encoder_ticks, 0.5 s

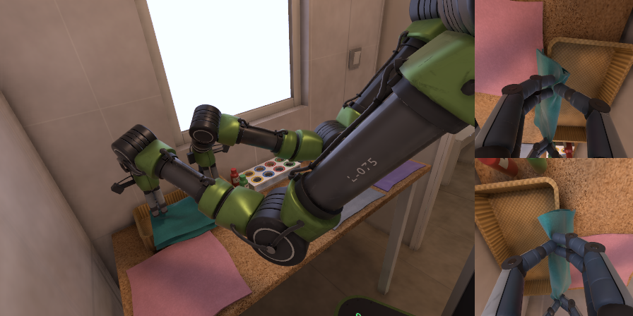R joints -35 33 81 -34 -91 -126, 608 74 121, 0 1 -100, -90 44 0, 0, tips 0 -4 141, 12 6 144, -12 6 144. L joints 3 29 88 19 -81 153, 681 223 120, 0 0 -100, 90 -44 0, 0, tips 0 9 141, 12 -6 144, -12 -7 144. Torso joints 595. Base. Camera 171 510 517, 52 -72 -45, -84 -52 -13
1649,2421,2971,1658,1010,613,0,0,-4,141,12,6,144,-12,6,144,2088,2374,3049,2263,1127,3792,0,0,9,141,12,-6,144,-12,-7,144,595,0,0,2048

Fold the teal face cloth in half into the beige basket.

1677,2433,2893,1660,1084,627,0,0,12,132,12,-8,137,-12,-9,136,2070,2400,2947,2262,1216,3779,0,0,-8,132,12,8,137,-12,7,137,595,0,0,2048
